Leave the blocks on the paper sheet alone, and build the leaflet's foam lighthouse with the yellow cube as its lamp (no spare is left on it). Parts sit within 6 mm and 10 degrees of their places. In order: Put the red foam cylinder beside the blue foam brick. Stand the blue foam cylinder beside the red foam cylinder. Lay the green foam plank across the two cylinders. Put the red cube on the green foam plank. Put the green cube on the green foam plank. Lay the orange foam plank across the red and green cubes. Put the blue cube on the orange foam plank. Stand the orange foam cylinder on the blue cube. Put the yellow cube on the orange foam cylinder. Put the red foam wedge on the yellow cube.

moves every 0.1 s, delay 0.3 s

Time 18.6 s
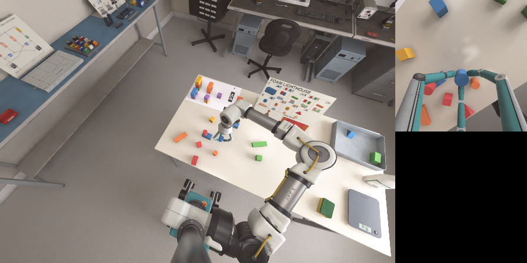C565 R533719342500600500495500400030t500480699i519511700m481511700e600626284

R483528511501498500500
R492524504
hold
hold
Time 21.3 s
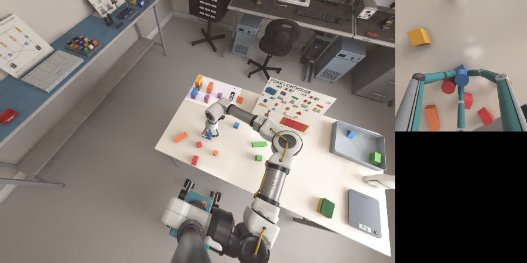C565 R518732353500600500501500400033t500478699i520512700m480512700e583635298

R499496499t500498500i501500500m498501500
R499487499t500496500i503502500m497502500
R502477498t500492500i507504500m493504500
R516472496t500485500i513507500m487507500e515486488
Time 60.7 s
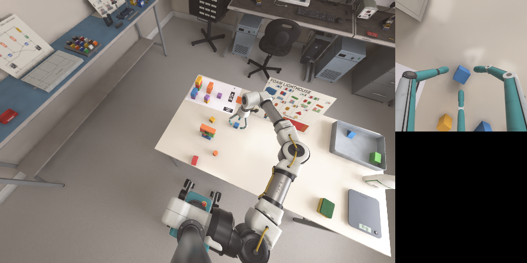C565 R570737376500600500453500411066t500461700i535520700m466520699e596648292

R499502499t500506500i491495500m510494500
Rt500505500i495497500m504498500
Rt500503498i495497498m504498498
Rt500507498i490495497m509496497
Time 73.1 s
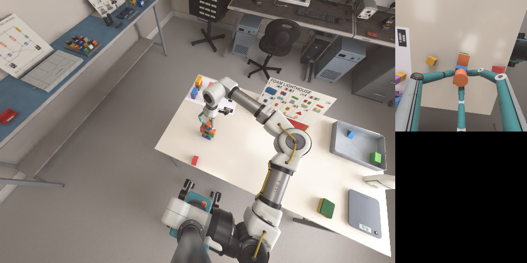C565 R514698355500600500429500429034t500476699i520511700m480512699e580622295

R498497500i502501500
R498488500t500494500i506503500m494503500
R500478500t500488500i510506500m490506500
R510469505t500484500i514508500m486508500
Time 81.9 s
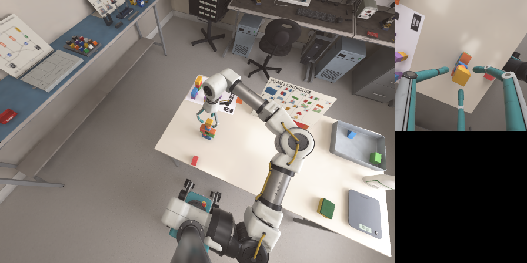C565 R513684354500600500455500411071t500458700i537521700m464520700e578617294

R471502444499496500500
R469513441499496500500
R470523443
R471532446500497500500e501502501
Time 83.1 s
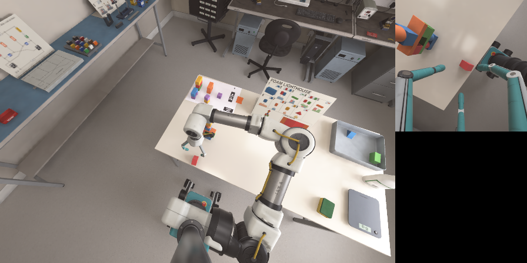C565 R494703316501600500464501407087t500450700i544525699m456525700e578616294

R497547495
R498536497500498500500
R498522499
hold
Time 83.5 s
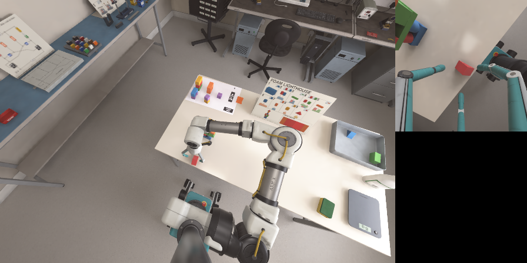C565 R492723313500600500467500405087t500450700i544525699m456525700e577626299

hold
hold
hold
hold
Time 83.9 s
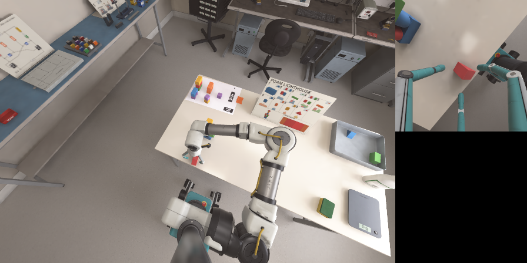C565 R492731313500600500469500405087t500450700i544525699m456525700e576632301

hold
R500500500
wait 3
R499509499t500503500i497499500m503499500
R500519499t500508500i493496500m507496500
R500526499t500512500i490494500m510494500e497512504
R499526499t500512500i490494500m510494500
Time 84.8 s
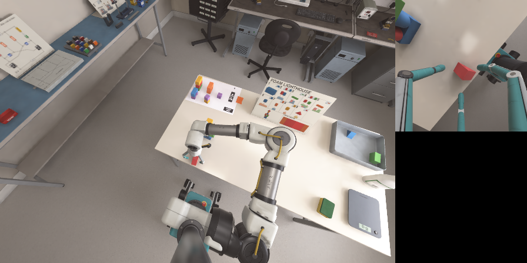C565 R492731313500600500469500405087t500450700i544525699m456525700e576632301

R498520499t500512500i490494500m511494500
R499514499t500512500i490494500m511494500
R499508499t500512500i490494500m511494500
Rt500511500i490494500m511494500
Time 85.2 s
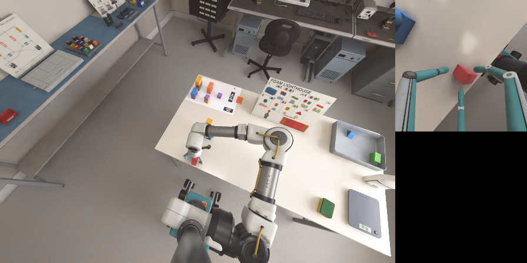C565 R492738313500600500469500405065t500462700i534520699m466520700e575635302

R499501499t500506500i496498500m505497500
Rt500501499i497499499m503498499
Rt500501499i494498498m506497498
hold
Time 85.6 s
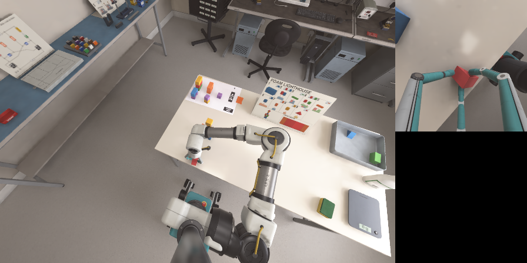C565 R492741313500600500469500405037t500477700i523513700m478513700e574637303

Rm506498498
hold
hold
R499490500500501500500
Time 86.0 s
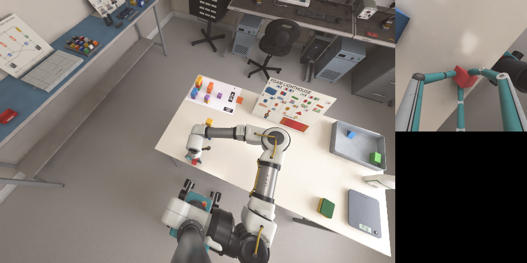C565 R492742313500600500469500405034t500480699i523512699m478511700e574637303

R499480500500503500500
R499469500500509500500
R499463501500515500500
R501458504500520499500
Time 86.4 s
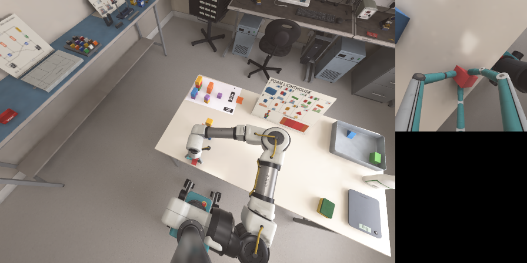C565 R492741312500600500469500405033t500480699i523511699m479510699e575637302

R503455506500523499500
R504453509500525500500
R506453511500525500500
R507454514500526500500
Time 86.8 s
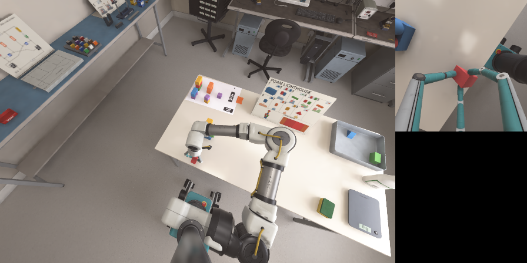C565 R493731313500600500456500410033t500480699i523511699m479510699e576630300

R508455515500526500500
R509455517500526500500
R510456518500525500500
R511457521500525500500
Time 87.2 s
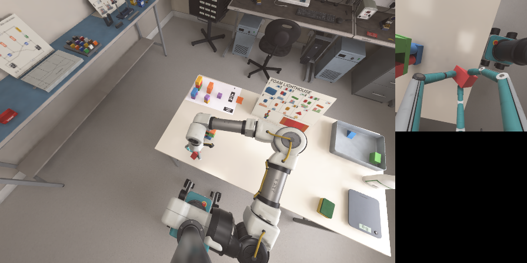C565 R495716317500600500433500425033t500480699i523511699m479510699e579622297

R512458522500525500500
R512460523500525500500
R513460524500526500500e501481489
R514461525500526499500e498481490
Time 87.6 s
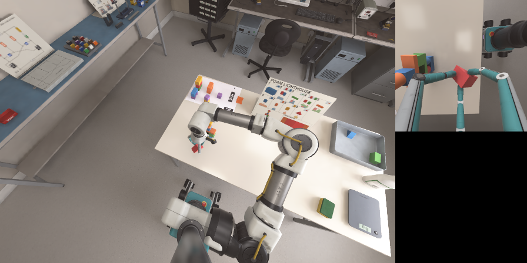C565 R498702322500600500415500447033t500480699i523511699m479510699e581615292

R514462527500526499500e497482491
R515463527500525499500
R515464528500525500500
R516465528500525500500
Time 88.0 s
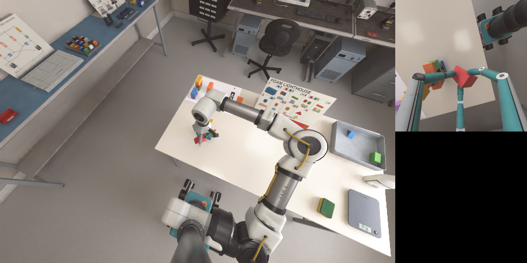C565 R503690330500600500404500473033t500480699i523511699m479510699e581609289

R517466530500526500500
R518470532500526500500
R518476533501525500500
R516492529501524499500
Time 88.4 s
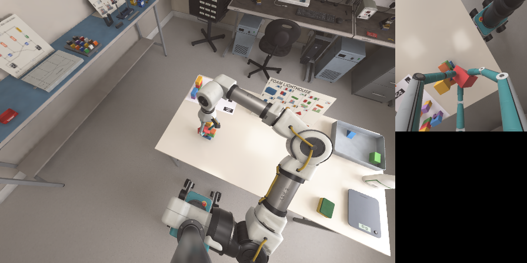C565 R509677341500600500400500505033t500480699i523511699m479510699e579604287

R513508523501521499500
R507518514500517499500
R503520508500512500500
R500514503500507500500
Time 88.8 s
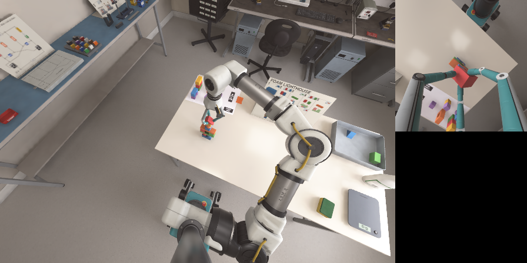C565 R514671350500600500404500529033t500480699i523511699m479510699e577603287

R499507500
hold
hold
hold
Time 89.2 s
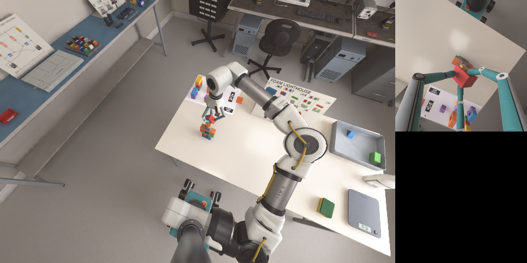C565 R516677354500600499410500544033t500480699i523511699m479510699e577605288

hold
R498501500
R498504500
R498506501
R498507500
R498507500
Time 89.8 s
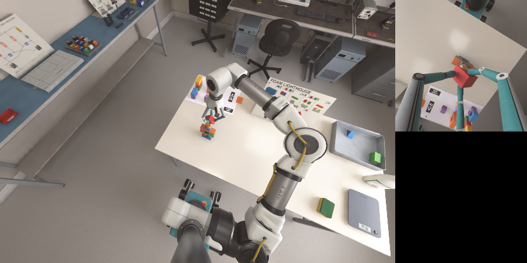C565 R516677354500600500411500545033t500480699i523511699m479510699e577605289

R498506499
R499504499
hold
hold
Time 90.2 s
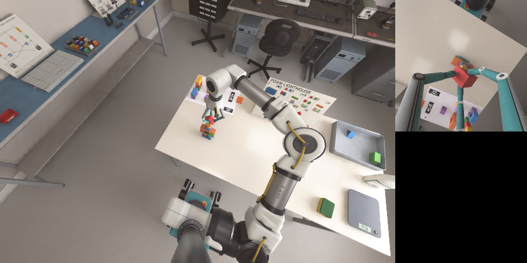C565 R516680354500600500411500545033t500480699i523511699m479510699e577606289

hold
hold
Rt500499500i496499499m504500499
R498498500t500493501i501502500m499503500
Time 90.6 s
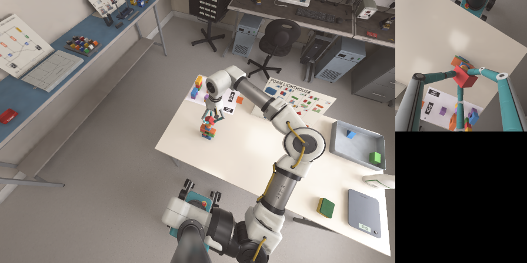C565 R516681354500600500411500545033t500480699i523511699m479510699e578606289

Rt500487501i506505500m493506500
Rt500486500i507506500m491507500
Ri506505500
R499499499t500497500i503502500
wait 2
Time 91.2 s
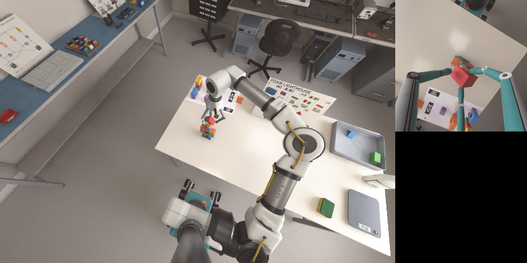C565 R516681354500600500411500545054t500466699i529516699m471516699e577606289

R499491499
R499481499
R498468498
R499460493
R501457482
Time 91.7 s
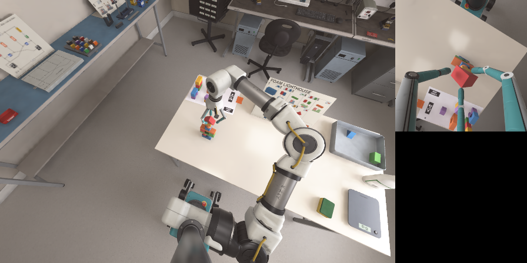C565 R516679354500600500411500545058t500465700i530517699m469518699e577606289

R503460469
R505471456
R506482448
R506491447
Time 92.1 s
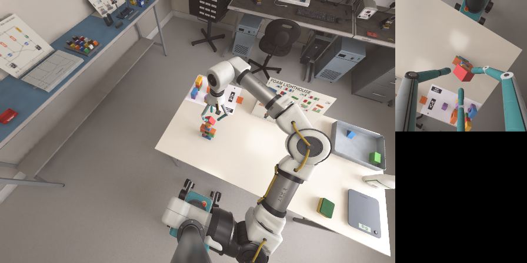C565 R517668351500600500411500545058t500465700i530517699m469518699e577602286

R506496450e526490472
R505498459
R503499468
R501499480
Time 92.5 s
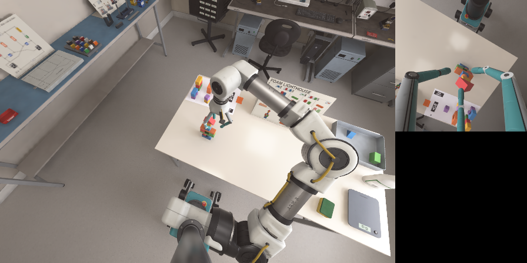C565 R519662336500600501411500545058t500465700i530517699m469518699e584596278

R499500490
hold
hold
hold
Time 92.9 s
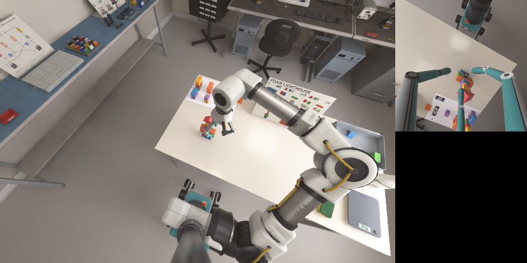C565 R520662326500600500411500545058t500465700i530517699m469518699e589594271

hold
hold
hold
hold
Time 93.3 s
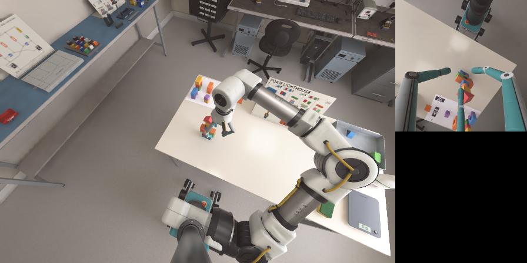C565 R520662326500600500411500545058t500465700i530517699m469518699e590594271

hold
hold
hold
hold
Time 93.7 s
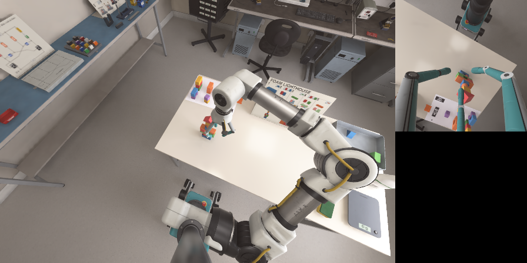C565 R520662326500600500411500545058t500465700i530517699m469518699e590594271

done
